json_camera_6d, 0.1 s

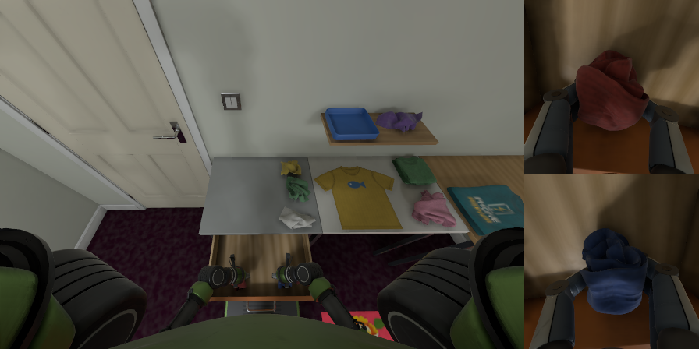R 103 487 824, 1 58 82, 100 6 -5, 22, tips 0 -20 145, 12 19 146, -12 19 147. L -112 489 822, 0 57 82, 99 -12 9, 24, tips 0 21 145, 12 -20 146, -12 -20 146. Base. Head 0 55. Camera 1668, 0 -57 -82
{"right": {"position": [0.103, 0.487, 0.824], "rotation": [0.072, -0.816, 0.574, 0.997, 0.055, -0.046], "gripper": 0.022, "thumb": [0.000, -0.020, 0.145], "index": [0.012, 0.019, 0.146], "middle": [-0.012, 0.019, 0.147]}, "left": {"position": [-0.112, 0.489, 0.822], "rotation": [-0.149, -0.813, 0.564, 0.989, -0.120, 0.087], "gripper": 0.024, "thumb": [0.000, 0.021, 0.145], "index": [0.012, -0.020, 0.146], "middle": [-0.012, -0.020, 0.146]}, "base": [0.000, 0.000, 0.000], "head": [-0.001, 0.959]}

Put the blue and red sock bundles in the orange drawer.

{"right": {"position": [0.103, 0.488, 0.826], "rotation": [0.072, -0.816, 0.574, 0.997, 0.055, -0.046], "gripper": 0.022, "thumb": [0.000, -0.020, 0.145], "index": [0.012, 0.019, 0.146], "middle": [-0.012, 0.018, 0.146]}, "left": {"position": [-0.112, 0.490, 0.824], "rotation": [-0.149, -0.813, 0.564, 0.989, -0.120, 0.087], "gripper": 0.023, "thumb": [0.000, 0.021, 0.145], "index": [0.012, -0.020, 0.146], "middle": [-0.012, -0.019, 0.146]}, "base": [0.000, 0.000, 0.000], "head": [-0.002, 0.959]}
